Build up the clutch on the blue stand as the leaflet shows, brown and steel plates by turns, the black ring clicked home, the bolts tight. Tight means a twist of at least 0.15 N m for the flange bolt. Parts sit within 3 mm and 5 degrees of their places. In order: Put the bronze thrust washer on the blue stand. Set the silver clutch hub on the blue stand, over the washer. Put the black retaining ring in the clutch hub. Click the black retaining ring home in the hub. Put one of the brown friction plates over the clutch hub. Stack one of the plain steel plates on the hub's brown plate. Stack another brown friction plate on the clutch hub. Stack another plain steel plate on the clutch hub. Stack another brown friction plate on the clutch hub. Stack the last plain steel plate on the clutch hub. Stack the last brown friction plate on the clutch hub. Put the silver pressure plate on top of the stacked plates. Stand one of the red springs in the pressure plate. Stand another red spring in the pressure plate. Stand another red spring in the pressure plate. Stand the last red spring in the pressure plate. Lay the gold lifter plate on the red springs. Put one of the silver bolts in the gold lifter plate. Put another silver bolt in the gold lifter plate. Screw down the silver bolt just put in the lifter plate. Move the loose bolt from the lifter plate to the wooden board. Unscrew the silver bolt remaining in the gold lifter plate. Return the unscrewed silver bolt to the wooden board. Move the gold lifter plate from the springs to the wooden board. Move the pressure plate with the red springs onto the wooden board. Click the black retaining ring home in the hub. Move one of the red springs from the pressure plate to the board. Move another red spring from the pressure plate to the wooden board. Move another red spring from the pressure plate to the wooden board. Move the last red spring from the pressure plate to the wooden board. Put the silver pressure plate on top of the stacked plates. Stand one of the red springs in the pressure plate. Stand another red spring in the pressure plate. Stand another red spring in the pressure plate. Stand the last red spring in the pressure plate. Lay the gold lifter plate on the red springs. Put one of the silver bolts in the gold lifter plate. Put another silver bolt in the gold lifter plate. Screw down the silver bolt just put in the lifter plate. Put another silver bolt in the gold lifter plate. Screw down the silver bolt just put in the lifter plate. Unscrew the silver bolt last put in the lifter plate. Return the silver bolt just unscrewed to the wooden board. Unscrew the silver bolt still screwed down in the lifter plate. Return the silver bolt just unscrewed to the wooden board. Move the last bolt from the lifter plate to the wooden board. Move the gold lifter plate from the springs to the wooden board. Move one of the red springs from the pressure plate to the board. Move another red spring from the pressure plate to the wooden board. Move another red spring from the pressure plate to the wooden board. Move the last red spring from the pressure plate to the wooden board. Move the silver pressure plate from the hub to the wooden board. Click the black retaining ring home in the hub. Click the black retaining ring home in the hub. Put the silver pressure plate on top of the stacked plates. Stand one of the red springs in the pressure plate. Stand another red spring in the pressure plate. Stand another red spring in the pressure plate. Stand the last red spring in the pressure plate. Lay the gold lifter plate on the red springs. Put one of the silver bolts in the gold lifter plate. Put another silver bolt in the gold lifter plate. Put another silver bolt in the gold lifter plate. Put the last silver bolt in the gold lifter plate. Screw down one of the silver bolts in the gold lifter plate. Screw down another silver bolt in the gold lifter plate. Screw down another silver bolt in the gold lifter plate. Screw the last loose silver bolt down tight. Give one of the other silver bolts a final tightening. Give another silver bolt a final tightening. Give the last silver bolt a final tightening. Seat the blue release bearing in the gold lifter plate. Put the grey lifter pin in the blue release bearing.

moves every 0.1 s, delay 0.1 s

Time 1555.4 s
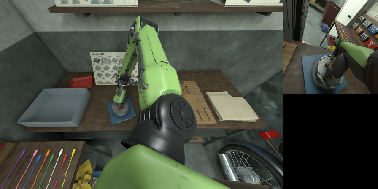C552 R469649339500600498461498408003t520534605i519560608m507545570r490543561e506537354 E434552

Rt498506499i501492498
hold
Rt498507497
Rt498507497i502493497
